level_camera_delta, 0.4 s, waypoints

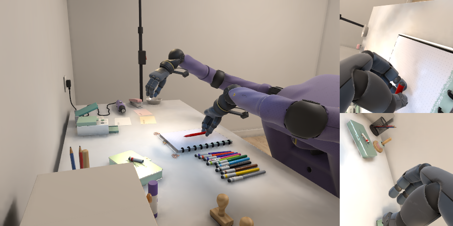R -67 208 1025, -37 93 -2, -47 -21 -86, 25, tips 17 20 105, 26 60 107, 7 60 107. L 152 337 927, -39 92 -9, 19 -1 -98, 3, tips 17 -29 105, 26 -48 106, 7 -48 106. Camera 379, 0 27 96, 100 -2 0

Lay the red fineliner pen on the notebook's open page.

R500500500500500500499t500500500i500500500m500500499 L501510500500500500497t497487495i500510495m500505498
